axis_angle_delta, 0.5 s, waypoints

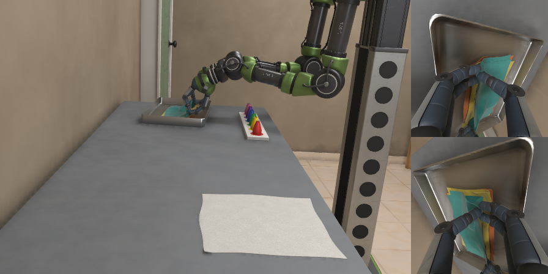R 588 -89 45, 43 0 -91, -90 5 -42, 0, tips 0 -5 142, 12 8 145, -12 5 144. L 588 105 45, 42 0 -91, 90 5 42, 0, tips 0 5 141, 12 -6 143, -12 -7 144. Base. Camera 423 1654 397, 6 -96 -28, -100 -8 5

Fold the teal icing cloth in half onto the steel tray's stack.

right position: -0.7 -0.1 -0.5; rotation: -0.05 1.00 -0.01 0.3; thumb: 0.0 2.1 -1.3; index: 0.0 -1.8 -0.9; middle: 0.0 -1.6 -0.8
left position: -0.7 -0.2 -0.4; thumb: 0.0 -1.9 -1.1; index: 0.0 1.4 -0.7; middle: 0.0 1.7 -0.8
base: 0.0 0.0 0.0
